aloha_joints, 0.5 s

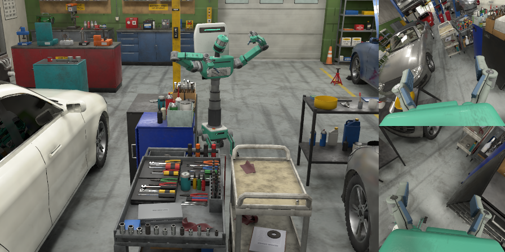R joints 139 55 67 133 76 68 75, 477 -238 678, 73 10 -68, 13 -99 0, 116. L joints 146 46 80 99 -91 -51 -148, 548 199 986, 89 -38 -26, -44 -88 -19, 116. Torso joints 316. Base. Camera 4494 -2058 1643, -88 34 -33, 36 93 0
[2.550, 0.801, 1.391, 1.730, -1.596, -0.898, -2.580, 1.00, 2.418, 0.954, 1.168, 2.320, 1.333, 1.190, 1.303, 1.00, 0.316, 0.000, 0.000, 0.000]

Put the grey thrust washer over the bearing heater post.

[2.551, 0.801, 1.391, 1.731, -1.596, -0.899, -2.580, 1.00, 2.419, 0.955, 1.168, 2.321, 1.334, 1.191, 1.303, 1.00, 0.316, 0.149, 0.021, 0.004]
